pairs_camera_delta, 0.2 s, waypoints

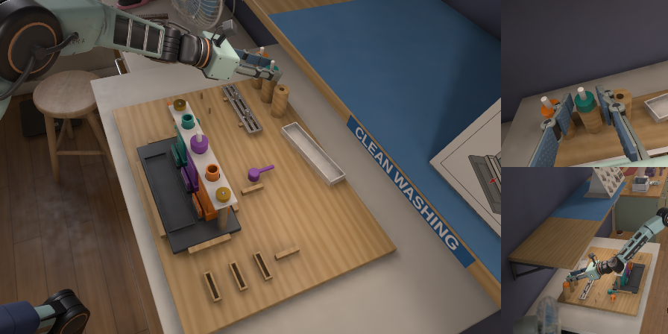R 44 -244 906, 79 1 62, 41 73 -54, 43. Base. Camera 671, 8 -62 -78

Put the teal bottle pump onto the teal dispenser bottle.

position x=+0 y=+0 z=+0 grip=-20 | base forward=+0 left=+0 turn_left=+0.0
